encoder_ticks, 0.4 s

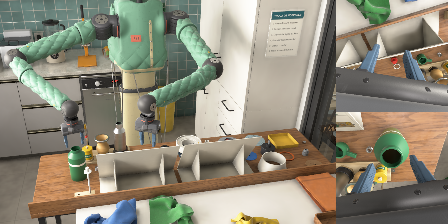R joints 59 71 -80 110 73 -75 30, 653 -468 1022, -1 0 -100, 17 -98 0, 70. L joints 77 10 -84 70 76 -88 29, 899 -115 1134, 0 0 -100, -50 -87 0, 48. Torso joints 933. Base. Camera 2303 -352 2081, -85 20 -48, 23 97 1
2718,2858,1133,3298,2879,1196,2391,70,2927,2162,1092,2839,2917,1041,2378,48,933,0,0,2048

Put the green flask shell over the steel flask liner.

2700,2849,1129,3283,2868,1221,2388,70,2927,2161,1091,2839,2917,1042,2378,48,933,0,0,2048
